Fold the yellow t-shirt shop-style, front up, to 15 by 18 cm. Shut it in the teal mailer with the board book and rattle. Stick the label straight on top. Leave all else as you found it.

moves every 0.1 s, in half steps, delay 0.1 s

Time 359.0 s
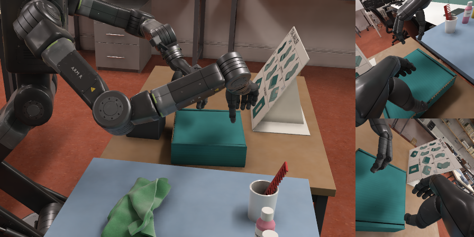C526 R545637547508598519535480592051t515514624i521580625m504580626r488580622l473582609e466620505 L510642572490592461407505537079t515500625i521406626m504406626r487405622l473406607e468607676

R463492473507516505500
R463494473507516505500
R463494473507518505500
R463494476507518505500
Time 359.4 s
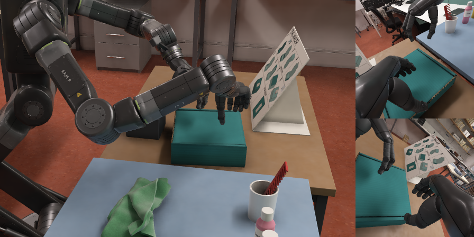C526 R538635541508597522546477586051t515514624i521580625m504580626r488580622l473582609e457623498 L510642572490592461407505537079t515500625i521406626m504406626r487405622l473406607e468607676

R464494478507516502500
R471496483504512502500
R477498488504510502500
R487498493
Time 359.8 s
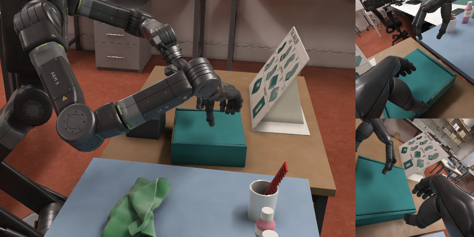C526 R532635536508596525555475579051t515514624i521580625m504580626r488580622l473582609e448624492 L510642572490592461407505537079t515500625i521406626m504406626r487405622l473406607e468607676

hold
hold
hold
hold
hold
